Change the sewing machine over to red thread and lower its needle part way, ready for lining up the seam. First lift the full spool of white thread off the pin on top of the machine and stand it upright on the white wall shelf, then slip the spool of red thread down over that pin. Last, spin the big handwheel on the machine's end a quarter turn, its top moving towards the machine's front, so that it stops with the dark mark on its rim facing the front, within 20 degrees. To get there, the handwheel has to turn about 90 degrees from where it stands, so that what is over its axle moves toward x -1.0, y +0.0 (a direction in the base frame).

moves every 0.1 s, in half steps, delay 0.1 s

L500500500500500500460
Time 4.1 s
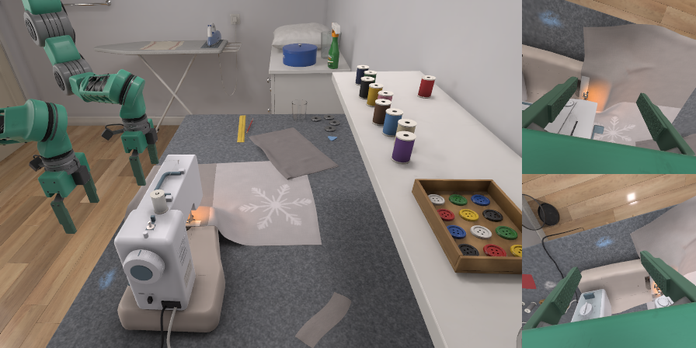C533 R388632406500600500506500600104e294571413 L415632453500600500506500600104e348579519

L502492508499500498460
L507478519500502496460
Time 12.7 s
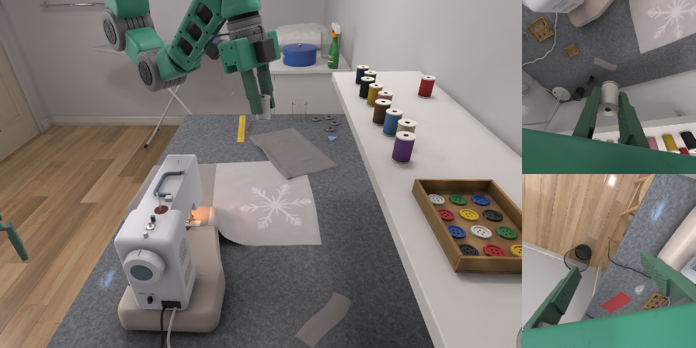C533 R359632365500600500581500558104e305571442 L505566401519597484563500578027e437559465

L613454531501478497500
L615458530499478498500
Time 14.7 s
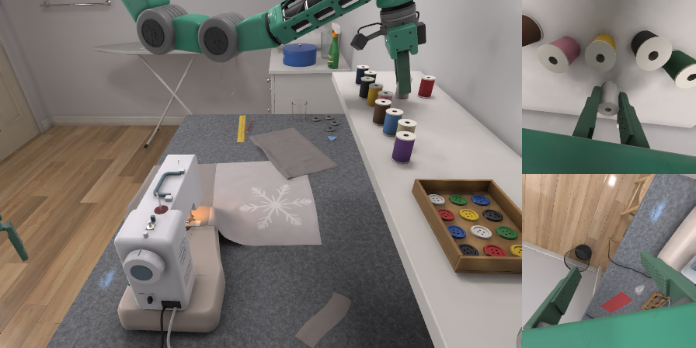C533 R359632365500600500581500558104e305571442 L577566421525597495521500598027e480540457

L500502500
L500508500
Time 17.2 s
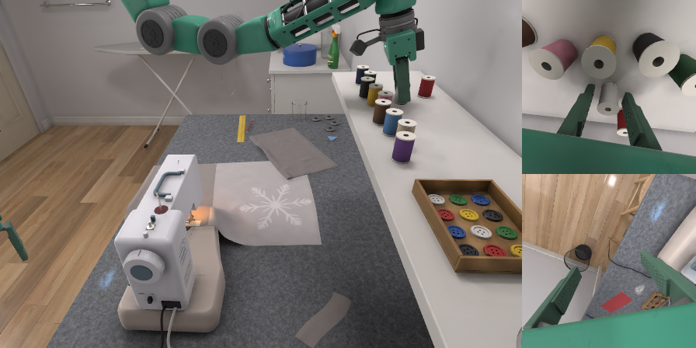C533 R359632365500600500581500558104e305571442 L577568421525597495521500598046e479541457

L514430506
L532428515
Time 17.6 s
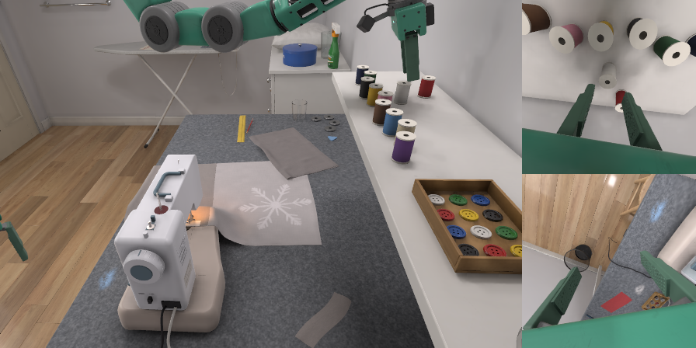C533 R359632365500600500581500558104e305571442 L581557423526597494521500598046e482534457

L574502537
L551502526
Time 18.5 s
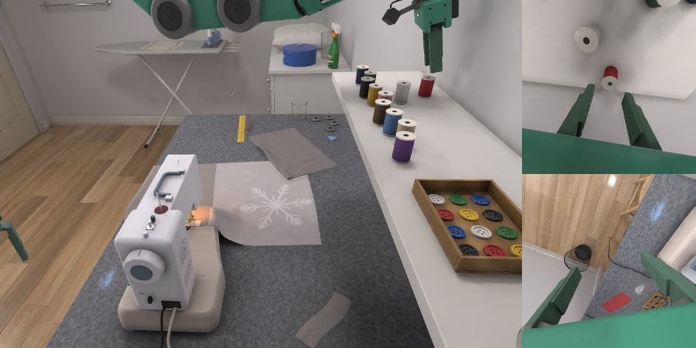C533 R359632365500600500581500558104e305571442 L594558429525597494521500598046e491526459

L499556498
L500554500
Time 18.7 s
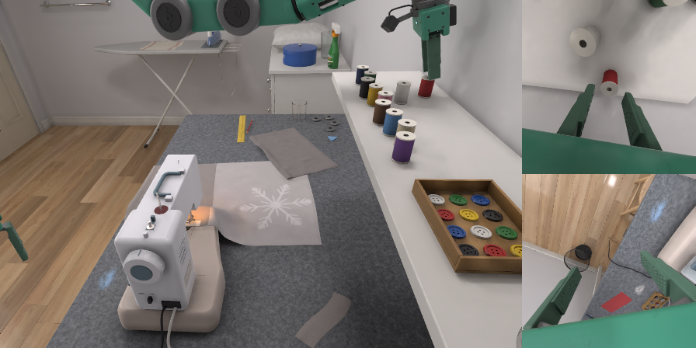C533 R359632365500600500581500558104e305571442 L594561429525597495521500598046e491527459

L500542500
L500520500
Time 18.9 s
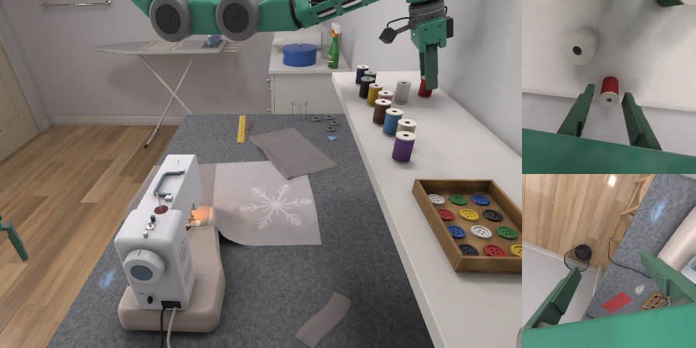C533 R359632365500600500581500558104e305571442 L594568429525597495521500598046e490530459

L500508500
hold
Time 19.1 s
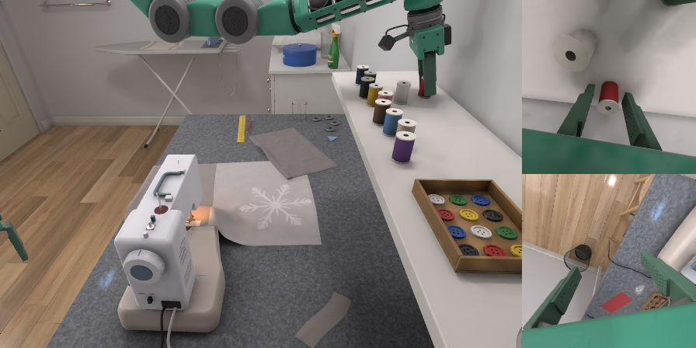C533 R359632365500600500581500558104e305571442 L594569429525597495521500598046e490531459

hold
L500500500500500500460
L500500500500500500460
L500500500500500500460
hold
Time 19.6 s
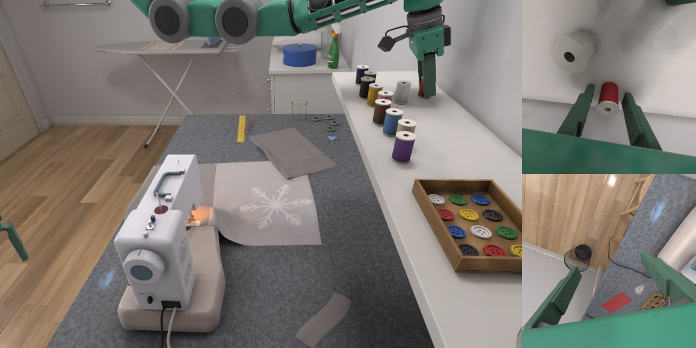C533 R359632365500600500581500558104e305571442 L594570429525597494521500598046e490531459

hold
L500500500500500500460
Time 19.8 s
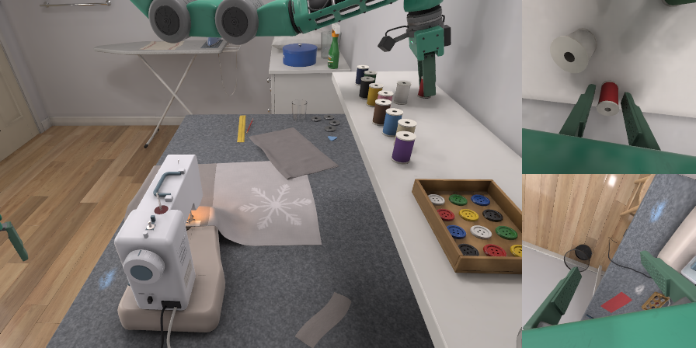C533 R359632365500600500581500558104e305571442 L594570429525597494521500598036e490531459

hold
hold
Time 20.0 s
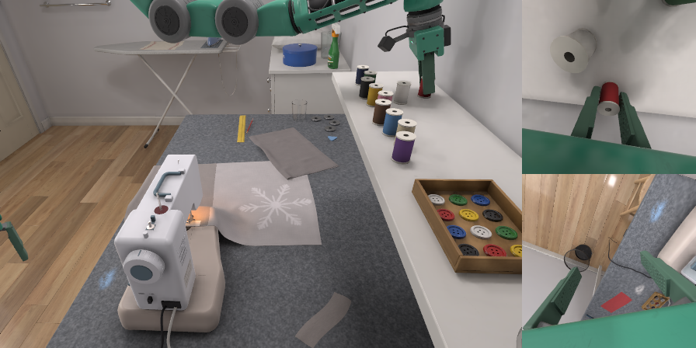C533 R359632365500600500581500558104e305571442 L594570429525597494521500598029e490531459

hold
hold
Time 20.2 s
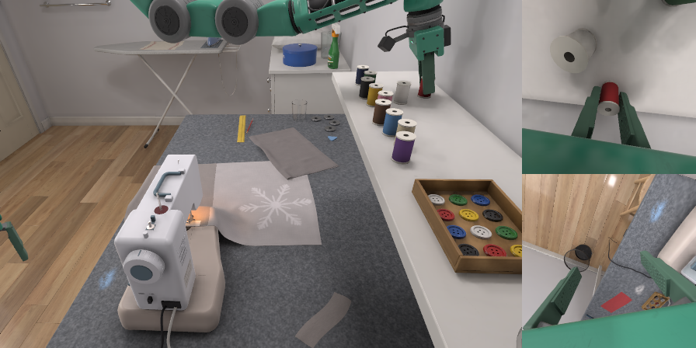C533 R359632365500600500581500558104e305571442 L594570429525597494521500598028e490531459

L500488500
L500470500
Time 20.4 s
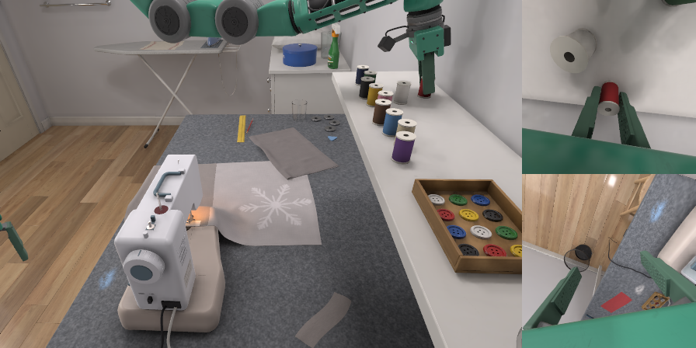C533 R359632365500600500581500558104e305571442 L594570429525597494521500598028e490531459

L496440497
L488412495500502500500
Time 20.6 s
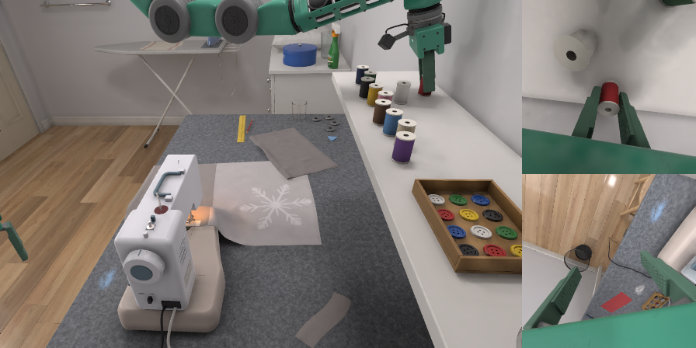C533 R359632365500600500581500558104e305571442 L594568429526597495521500598028e490530459

L463412489500506500500
L427438478501512502500e466518494
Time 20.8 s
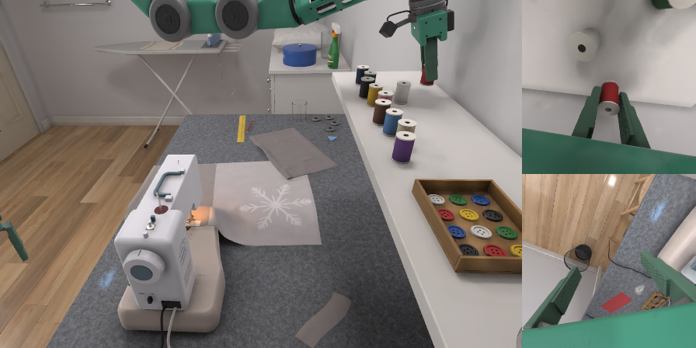C533 R359632365500600500581500558104e305571442 L593560429526596494521500598028e490527459

L396474469501516502500e444550494
L379492464501520502500e431558496
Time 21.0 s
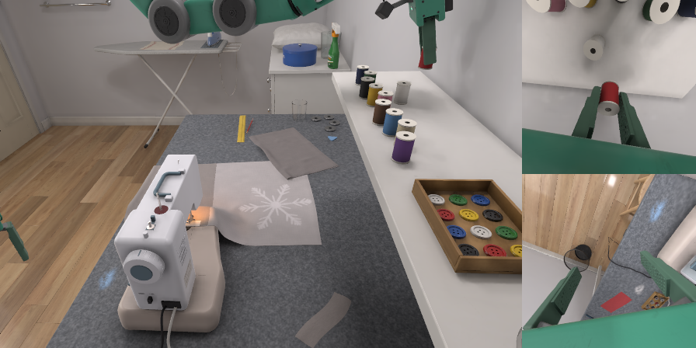C533 R359632365500600500581500558104e305571442 L588552427526596493524500597028e488527459

L380500465501520502500e428552500
L379502464500520504500e427546501
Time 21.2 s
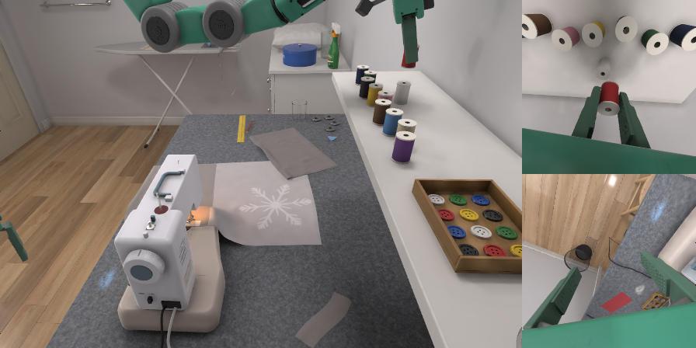C533 R359632365500600500581500558104e305571442 L577551424526596492530500595028e481533458

L379506462500518504500
L379506462501520502500
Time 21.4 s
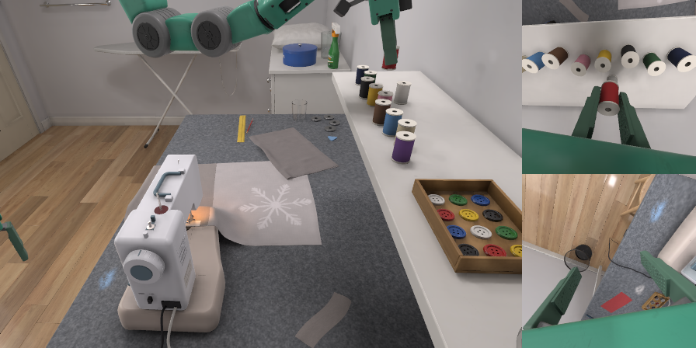C533 R359632365500600500581500558104e305571442 L565551420525596490536500593028e474538458

L379514462501520502500
Re500502500 L379520464501520502500e414518516
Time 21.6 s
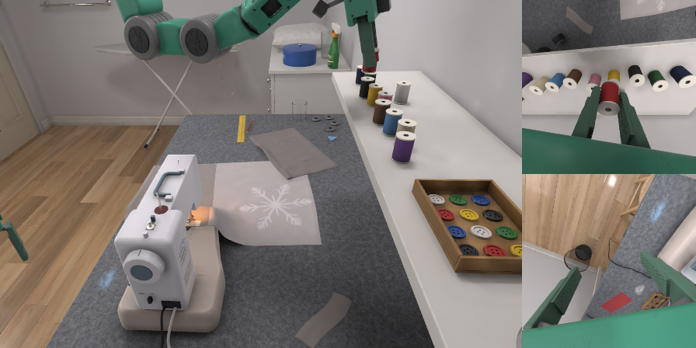C533 R359632365500600500581500558104e305571442 L551552416525596489544499590028e463544459

L379524464500520504500e414514520
L379528464500520504500e418518523
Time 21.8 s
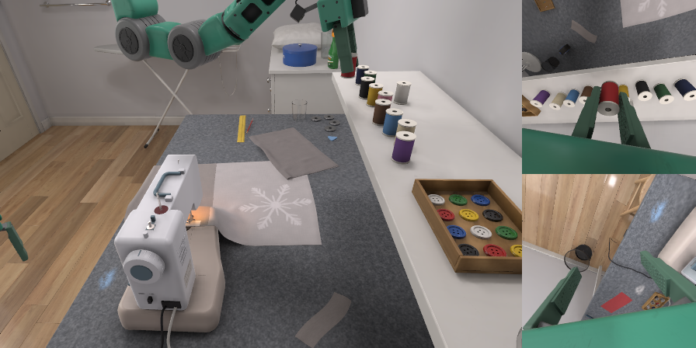C533 R359632365500600500581500558104e305571442 L543553413524596488548499588028e459545460

L382534465499520503500e422528523
L384540464501520502500
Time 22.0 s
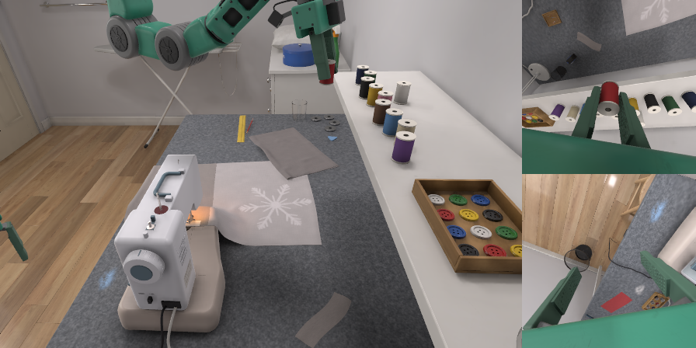C533 R359632365500600500581500558104e305571442 L529556409522596486555500584028e447548463

L385546465501520502500
L385546465501520502500
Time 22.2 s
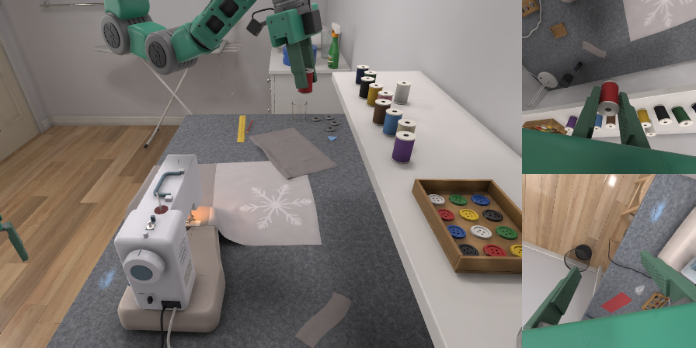C533 R359632365500600500581500558104e305571442 L521559407522596485559500581028e444549464

L386548467501520502500
L385548465501520502500
